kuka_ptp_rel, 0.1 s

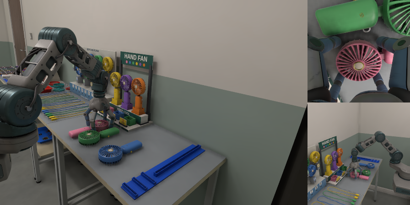R joints 38 -62 37 94 0 49 -99, 580 73 27, 0 0 -100, -55 83 0, 108, tips 0 -64 157, 63 0 157, 0 63 158, -64 0 158. Torso joints 551. Base. Camera 91 -762 464, 70 65 -30, 69 -72 7

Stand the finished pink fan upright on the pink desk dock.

GRIP(98.6)
SET_thumb({thumb_x 0.0, thumb_y 2.5, thumb_z 0.0})
SET_index({index_x -2.6, index_y 0.0, index_z 0.0})
SET_middle({middle_x 0.0, middle_y -2.6, middle_z 0.0})
SET_ring({ring_x 2.4, ring_y 0.0, ring_z 0.0})
